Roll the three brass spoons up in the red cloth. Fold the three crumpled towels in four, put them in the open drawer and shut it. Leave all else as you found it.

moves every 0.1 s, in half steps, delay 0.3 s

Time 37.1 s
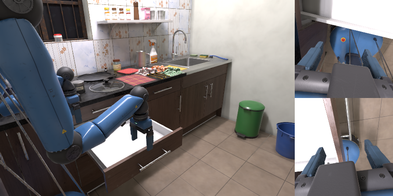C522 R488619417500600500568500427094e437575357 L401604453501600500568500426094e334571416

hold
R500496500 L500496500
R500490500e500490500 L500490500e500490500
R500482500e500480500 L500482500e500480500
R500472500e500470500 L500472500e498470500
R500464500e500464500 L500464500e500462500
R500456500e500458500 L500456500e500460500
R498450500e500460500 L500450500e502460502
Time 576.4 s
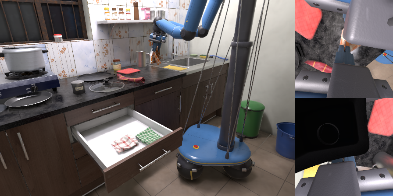C522 R514545646472596493409475533007e609507630 L508543628484595526591524466003e564507553

B499524571
B499523567
B499520559
B499517550
B500513540
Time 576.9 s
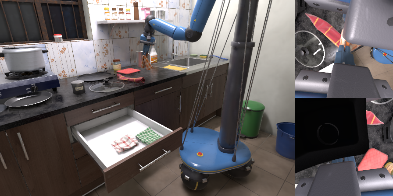C522 R489545594475596485403475504007e582507606 L489542575477595521597524496003e565507518

B500510529
B500505516
B501502507
B504502510
B507505522
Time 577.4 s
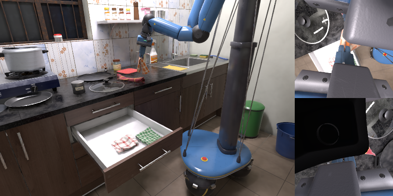C522 R484545569477596482404475491007e574507594 L486542550474595517597524509003e569507505

B512507536
B516510547
B519513557
B521515565
B522515570
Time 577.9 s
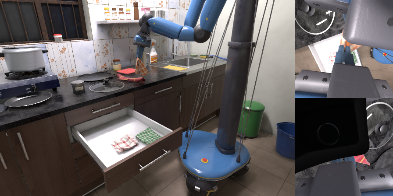C522 R479545556479595479405475483007e568507589 L482542538473595514595525517003e569507500

B523515573
B523515572
B522515570
B520514564
B518512556
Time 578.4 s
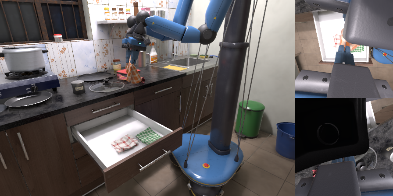C522 R468545510485596475413475458007e546507567 L476542493470595507588524542003e570507481

B515510547
B512507535
B507504522
B503501509
hold
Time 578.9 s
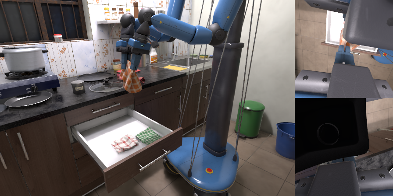C522 R469545469491596473424475440007e531507540 L480543454469595501576524560003e576507462

hold
hold
hold
hold
hold
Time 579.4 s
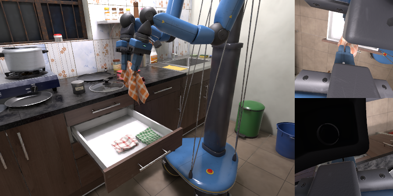C522 R469545468491596472425475438007e530507538 L481542453469595500575525561003e576507462

hold
hold
hold
hold
hold
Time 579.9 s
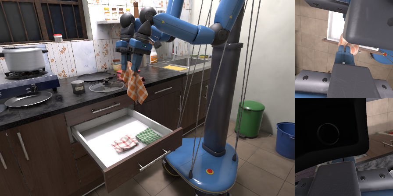C522 R469545467491596472425475438007e530507538 L481542452469595500575524562003e576507461

hold
hold
hold
hold
hold
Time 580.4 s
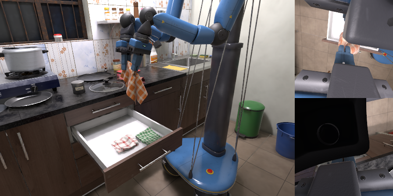C522 R469545467491596472425475438007e530507538 L481542452469595500575524561003e576507462

hold
hold
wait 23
R496498496 L496498496
R476494478495500506500 L476494476495500506500
R456490456491502511500 L454490456491500511500
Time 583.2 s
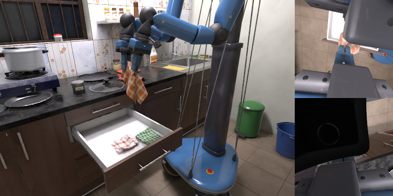C522 R469545467491596472425475438007e530507538 L481542453469595500575524561003e576507462

R447488446489502513500 L445488447489502513500
R443486445489502513500 L443486445489502513500
R443486445489502513500 L445486445489500513500
R445484447489500515500 L445486447487500515500
R447484448489500515500 L447486446487500515500
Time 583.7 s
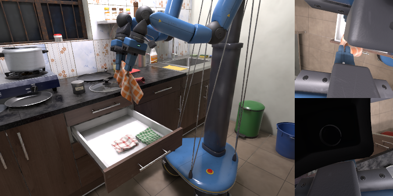C522 R461543459485593467427467441007e526505534 L473541445463593495573533559003e571505460

R447484446487502515500 L447484446489502513500
R447484446487502515500 L445484447489502513500
R445484447489502513500 L445486447487500515500
R443486447489502513500 L445486447487500515500
R445486447487502515500 L445486447489500513500
